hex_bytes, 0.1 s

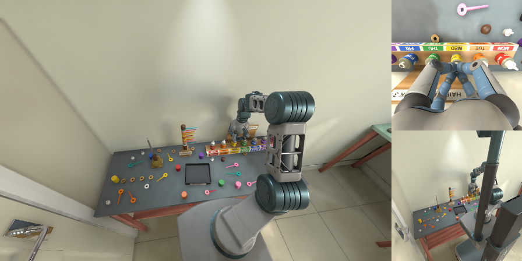R 252 675 559, 0 100 0, -79 0 61, 1, tips 0 -9 156, 9 0 156, 0 10 157, -10 0 156. Base. Camera 788, 0 73 68, 100 0 0

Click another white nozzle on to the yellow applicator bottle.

80080081E800800800FFF80074D88D9008008E680090D8E67008008E7800800800
